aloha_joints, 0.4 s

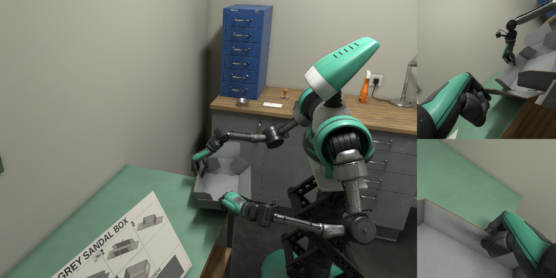R joints 42 17 -38 90 24 -75 42, 580 -46 58, -6 23 -97, 100 1 -6, 0, tips 14 37 123, 20 50 125, 3 49 124, -12 48 122, -28 50 109. L joints -12 30 19 116 94 -52 -60, 452 258 103, 46 -41 -79, -58 53 -62, 0, tips 21 -44 80, 17 -51 126, 7 -43 75, -10 -41 66, -22 -39 60. Torso joints 263. Base. Camera 438 1374 926, 7 -90 -43, -100 -8 2
[-0.216, 0.529, 0.336, 2.024, 1.633, -0.913, -1.039, 0.00, 0.021, -0.044, 0.080, 0.017, -0.051, 0.126, 0.007, -0.043, 0.075, -0.010, -0.041, 0.066, -0.022, -0.039, 0.060, 0.735, 0.299, -0.660, 1.573, 0.418, -1.303, 0.739, 0.00, 0.014, 0.037, 0.123, 0.020, 0.050, 0.125, 0.003, 0.049, 0.124, -0.012, 0.048, 0.122, -0.028, 0.050, 0.109, 0.263, 0.000, 0.000, 0.000]

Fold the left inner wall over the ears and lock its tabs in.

[-0.191, 0.523, 0.326, 1.963, 1.543, -0.830, -0.950, 0.00, 0.021, -0.044, 0.081, 0.017, -0.051, 0.125, 0.007, -0.043, 0.075, -0.009, -0.040, 0.067, -0.022, -0.039, 0.060, 0.777, 0.221, -0.701, 1.484, 0.333, -1.239, 0.768, 0.00, 0.016, 0.066, 0.110, 0.019, 0.029, 0.114, 0.005, 0.040, 0.119, -0.012, 0.045, 0.120, -0.027, 0.048, 0.108, 0.263, 0.000, 0.000, 0.000]
